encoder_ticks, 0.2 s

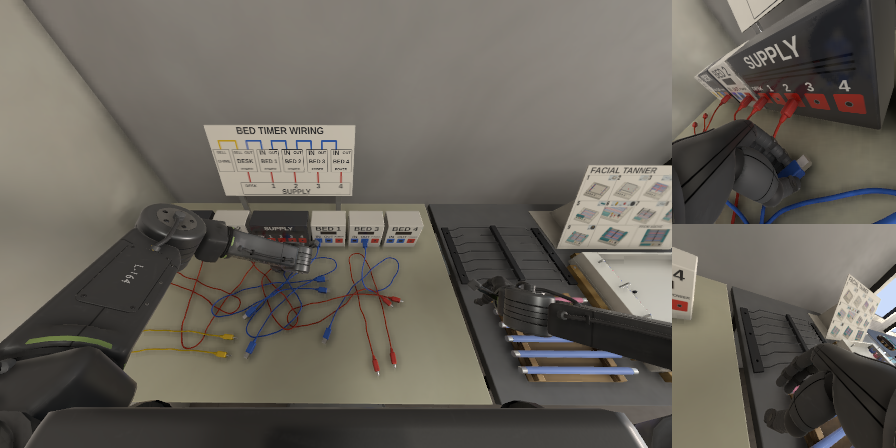R joints 78 87 -124 131 12 -65 124, 359 -380 133, 10 10 -99, 71 -71 0, 27, tips 13 19 104, 17 59 105, 3 59 105, -11 59 102, -23 62 91. L joints 73 19 -128 81 44 -72 154, 516 164 14, 12 -7 -99, -50 -87 0, 10, tips 14 -28 104, 16 -51 105, 4 -50 105, -10 -44 102, -24 -47 92. Torso joints 839. Base. Head 0 50. Camera 130 -2 704, 64 0 -77, 0 -100 0
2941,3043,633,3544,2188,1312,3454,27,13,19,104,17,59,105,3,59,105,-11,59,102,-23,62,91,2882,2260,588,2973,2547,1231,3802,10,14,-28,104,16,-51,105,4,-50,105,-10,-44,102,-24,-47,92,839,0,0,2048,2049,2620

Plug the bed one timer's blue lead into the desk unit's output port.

2941,3043,633,3544,2188,1312,3454,28,13,20,104,17,60,106,3,60,105,-11,59,102,-23,61,92,2893,2267,590,2990,2550,1223,3802,0,16,-55,91,16,-35,98,4,-41,101,-10,-41,100,-24,-46,92,839,0,0,2048,2048,2621
